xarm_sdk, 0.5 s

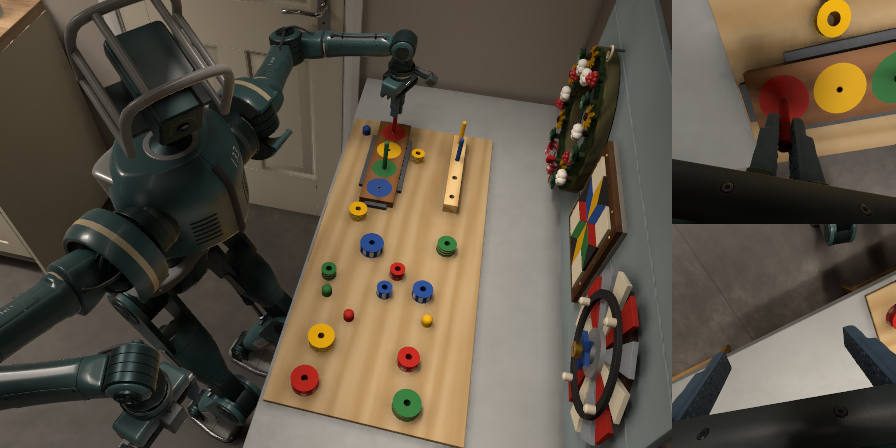R 291 -389 240, 0 0 -100, 0 100 0, 110. L 232 624 115, 0 0 -100, -17 -99 0, 11. Base. Camera 660 -532 1121, -30 56 -78, 88 48 0
right.set_servo_cartesian([291.2, -389.4, 239.7, 180.0, 0.0, -180.0])
right.set_gripper_position(850)
left.set_servo_cartesian([232.2, 623.6, 115.1, -179.8, 0.3, -9.9])
left.set_gripper_position(85)
base.move(0.0, 0.0, 0.0)

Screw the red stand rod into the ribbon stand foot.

right.set_servo_cartesian([291.2, -389.3, 239.7, 180.0, 0.0, -180.0])
left.set_servo_cartesian([232.2, 623.7, 110.1, -179.8, 0.4, -9.9])
left.set_gripper_position(0)
base.move(-0.2, 0.2, 0.0)
